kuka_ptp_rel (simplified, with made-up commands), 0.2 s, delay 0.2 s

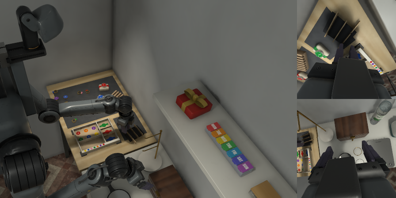R joints -7 -5 6 139 2 -96 -10, 441 -270 283, 59 0 -81, 0 -100 0, 94. L joints 21 -4 -12 73 -14 -91 -28, 551 122 63, 6 0 -100, -81 -59 -5, 22. Torso joints 537. Base. Camera 86 -762 1382, 38 57 -73, 88 -46 10

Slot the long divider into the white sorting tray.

L: PTP_REL {A1 2.22, A2 -0.20, A3 0.18, A4 -3.72, A5 -3.49, A6 0.26, A7 -4.79}
